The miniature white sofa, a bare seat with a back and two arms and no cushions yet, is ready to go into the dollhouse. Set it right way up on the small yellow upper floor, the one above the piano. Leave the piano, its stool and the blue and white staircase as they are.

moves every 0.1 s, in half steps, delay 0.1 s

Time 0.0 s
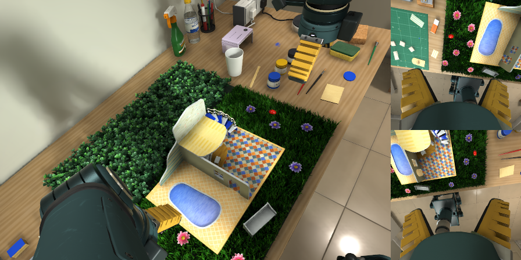C551 R547583355500600500562500579087e613494320 L465604275500600500562500579087e515510224

hold
R495506493500496500500
R486516480500492500500
R474532462500484500500
R463546444500474500500
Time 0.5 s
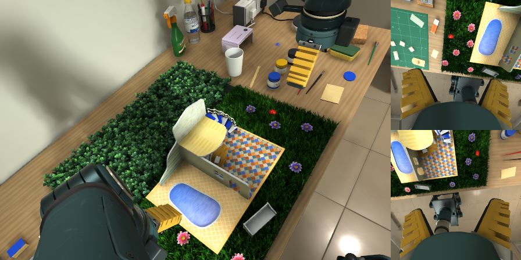C551 R545585352500600500558500581087e612495320 L465604275500600500562500579087e515510224

R459552435500466500500
R457552434500462500500
R458554436500462500500
R461554440500462500460
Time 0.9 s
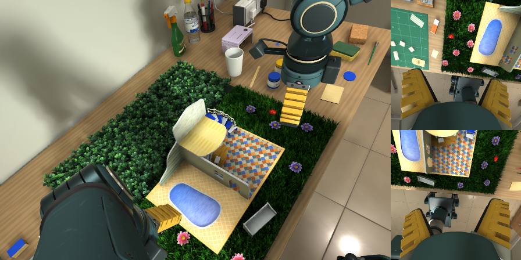C551 R536598337500600500533500594087e601499319 L465604275500600500562500579087e515510224

R463550444500460500460
R464550447499460502460
R465552449499460502500
R468554451500462500460
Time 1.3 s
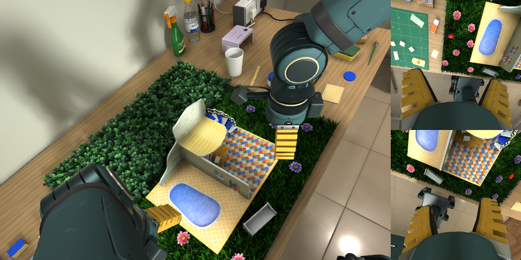C551 R529607327500600500508500600060e594503319 L465604275500600500562500579087e515510224

R470554452500462500468
R472556453500462500500
R471562455500460500500
R470566457499460502500
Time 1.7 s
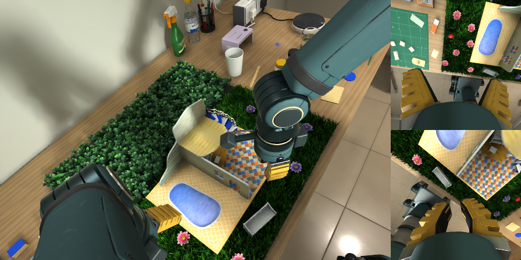C551 R522619317501600500480500598019e583510318 L465604275500600500562500579087e515510224

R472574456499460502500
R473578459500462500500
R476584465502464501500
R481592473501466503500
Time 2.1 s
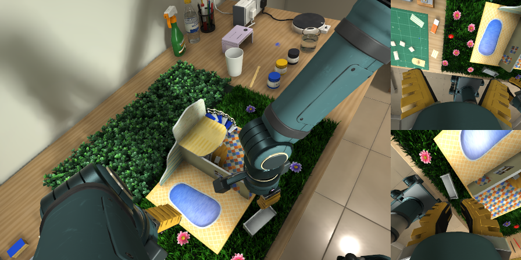C551 R516635308501600500452500588019e572520316 L465604275500600500562500579087e515510224

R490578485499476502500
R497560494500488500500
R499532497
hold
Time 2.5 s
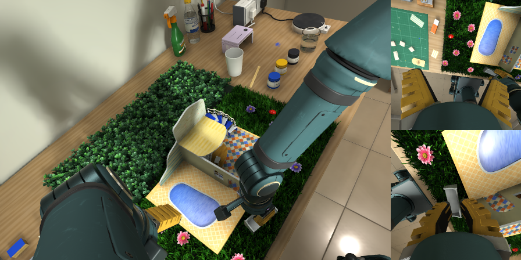C551 R514651305500600500440500580019e562533315 L465604275500600500562500579087e515510224

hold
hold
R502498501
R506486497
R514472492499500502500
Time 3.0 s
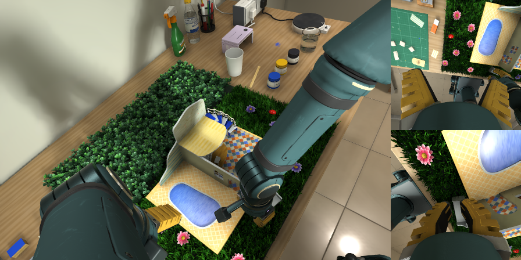C551 R514651305500600500440500580019e563532315 L465604275500600500562500579087e515510224

R524454491493500508500
R530444496489500515500
R528456516483500522500
R521478535478500526500
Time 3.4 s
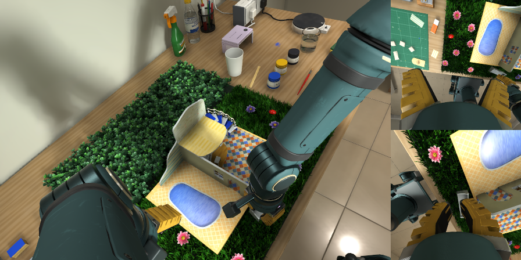C551 R519642303494600496440499580019e569524317 L465604275500600500562500579087e515510224

R514498547477500528500
R510510547478500529500
R507526543478500529500
R507538536479500527500
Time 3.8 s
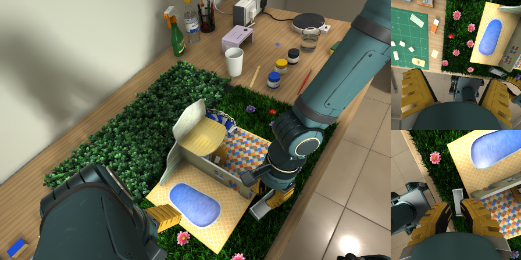C551 R522640312474595481440500580019e583525334 L465604275500600500562500579087e515510224

R504542525484500520500
R501536510491500511500
R500522500497500505500
hold
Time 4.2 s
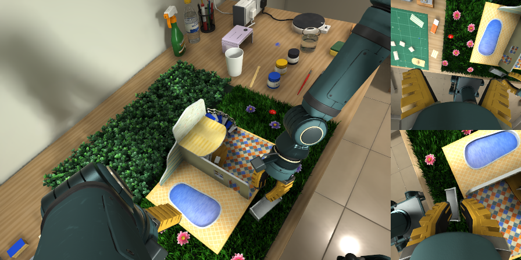C551 R523648317461587471440500580019e592539348 L465604276500600500562500579087e515510224

hold
hold
R500516500
R500532500
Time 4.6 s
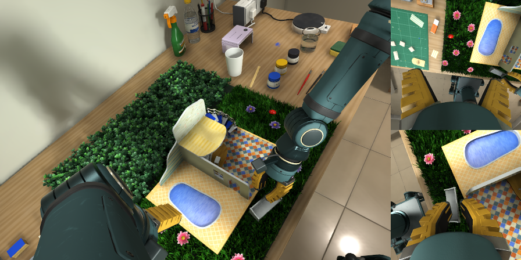C551 R523649317460587470440500580019e592540348 L465604275500600500562500579087e515510224

R502544501
R502546501
R502538501
R500522500
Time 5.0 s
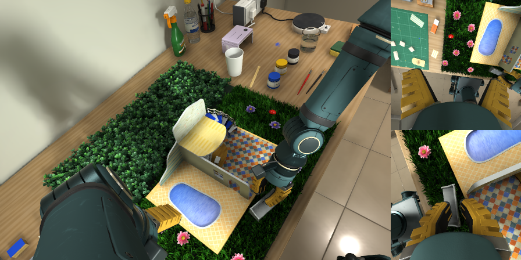C551 R523657318460587470440500580019e589546349 L465604275500600500562500579087e515510224

R500510500
hold
hold
R500500500500500500481
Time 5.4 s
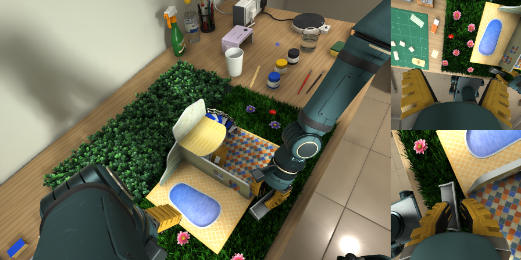C551 R523660317460587470440500580019e588548349 L465604275500600500562500579087e515510224

hold
hold
hold
hold
hold
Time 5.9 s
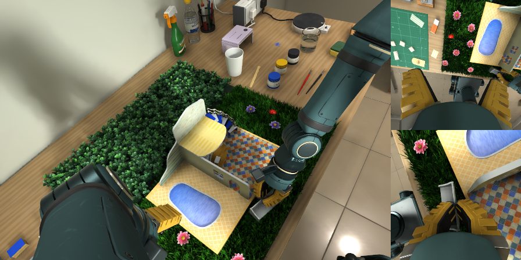C551 R523660317460587470440500580000e588548349 L465604275500600500562500579087e515510224

R500500500
R500490500
R498476499
R498462499
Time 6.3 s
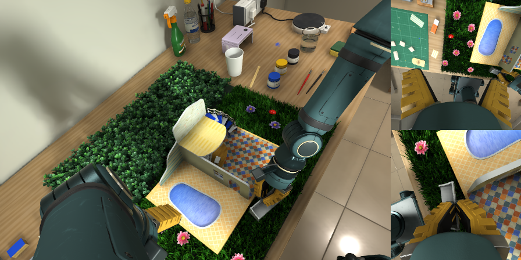C551 R523659318460587471440500580000e588547349 L465604275500600500562500579087e515510224

R500452500
R500458500
R500472500
R500486500
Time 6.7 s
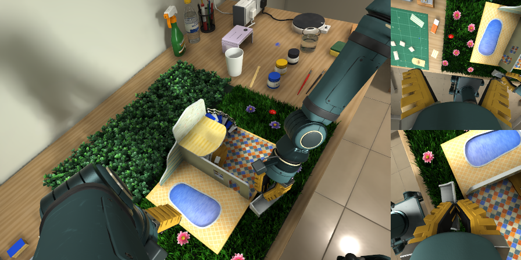C551 R523650317460587471440500580000e591541348 L465604275500600500562500579087e515510224

hold
hold
hold
R500484500
R499462502
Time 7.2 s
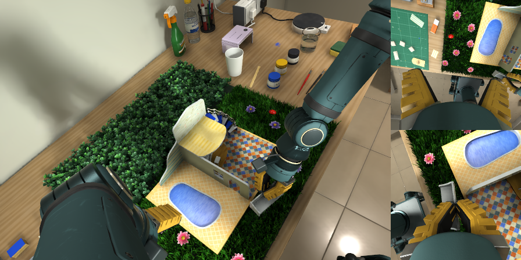C551 R523649317460587470440500580000e592540349 L465604275500600500562500579087e515510224

R492434509500496500500
R485418519500490500500
R469416538500486500500
R456428553498484499500
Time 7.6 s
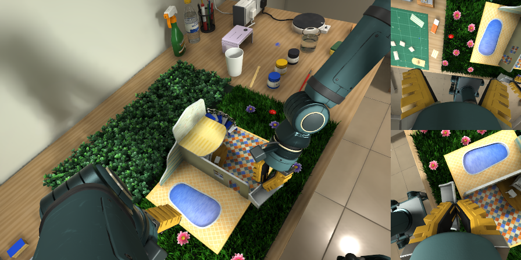C551 R521634320461587469437499577000e601534351 L465604275500600500562500579087e515510224

R441450570498484499500
R435474580499484502500
R430490584499484502500
R430498584500484500500
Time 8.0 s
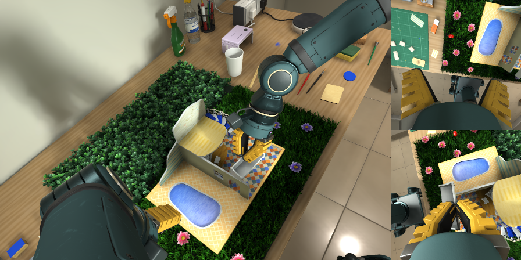C551 R510625334465587465429500570000e602542354 L465604275500600500562500579087e515510224

R429502583502486501500
R431504583502488501500
R439516573
R447532564
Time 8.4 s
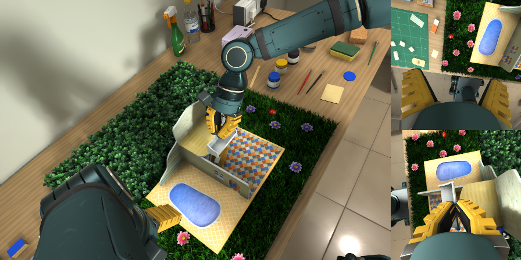C551 R494625353469586460421500562000e586561351 L465604275500600500562500579087e515510224

R464542542
R483540518
R495530504503500499500
R498520499
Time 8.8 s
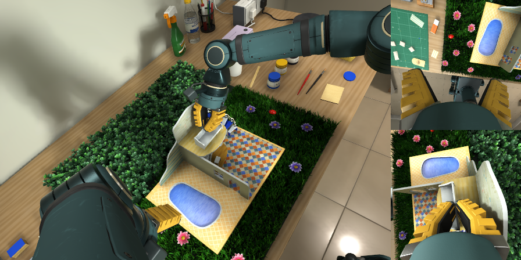C551 R488633361469586460421500562000e578571345 L465604275500600500562500579087e515510224

R498510499
hold
hold
R500502500500500500510
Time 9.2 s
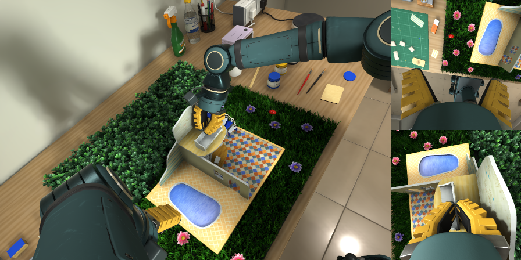C551 R488634361469587461421500561000e578572345 L465604275500600500562500579087e515510224

R500502500500500500509
hold
R500502500
R500494500
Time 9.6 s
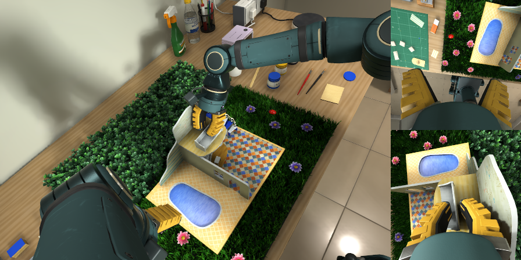C551 R488635361469587461421500561018e578572345 L465604275500600500562500579087e515510224

R500478500
R504456498
R514432492
R530420485e551434532
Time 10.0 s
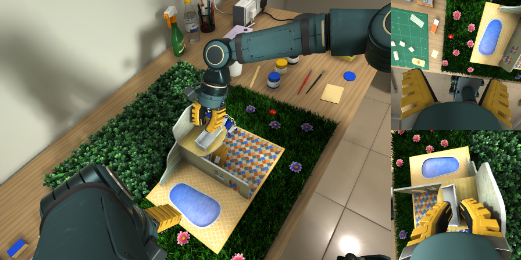C551 R489628360469587461421500561017e579569346 L465604275500600500562500579087e515510224

R552428470
R571442460500500500540
R579458456498500499540
R573466457498500499540
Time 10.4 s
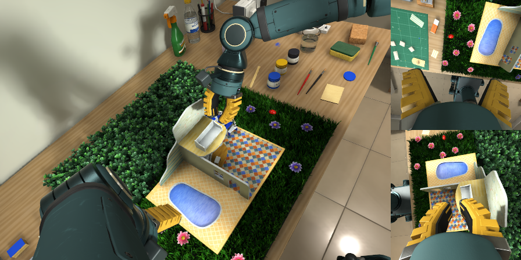C551 R501614353469587461421499562017e593552353 L465604275500600500562500579087e515510224

R554478467498500499540
R535486479498500499540
R514494492500500500540
R503498499500500500531
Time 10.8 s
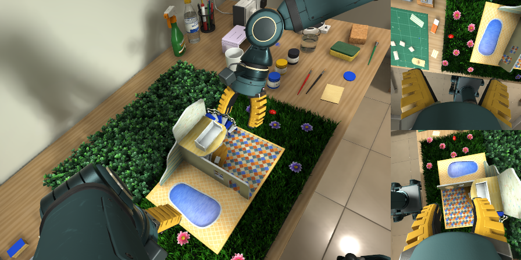C551 R511610347469587461422500562058e605542356 L465604275500600500562500579087e515510224

hold
hold
hold
hold
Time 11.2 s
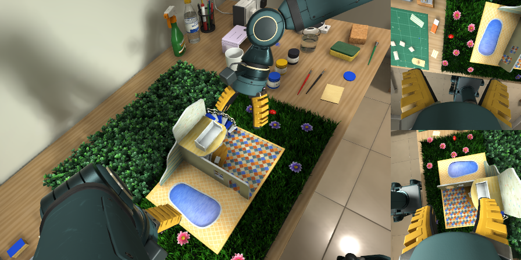C551 R511610347469587461421500562081e606541356 L465604275500600500562500579087e515510224

hold
hold
hold
hold
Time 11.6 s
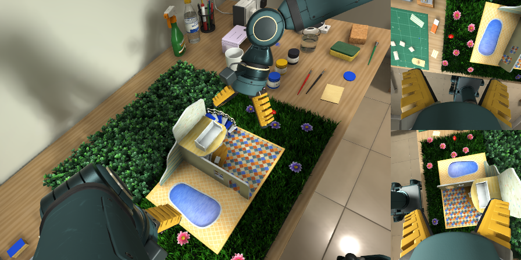C551 R511610347469587461421500562087e606541356 L465604275500600500562500579087e515510224

hold
hold
hold
hold
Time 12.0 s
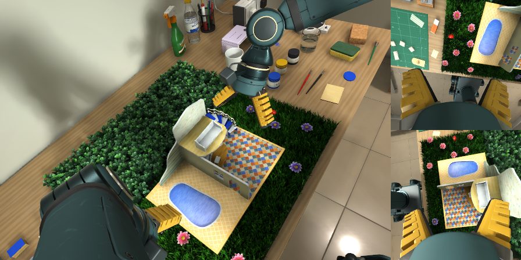C551 R511610347469587461421500562087e606541356 L465604275500600500562500579087e515510224

hold
hold
hold
hold
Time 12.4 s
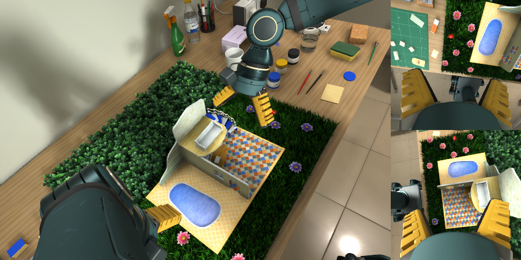C551 R511610347469587461421500562087e606541356 L465604275500600500562500579087e515510224

done
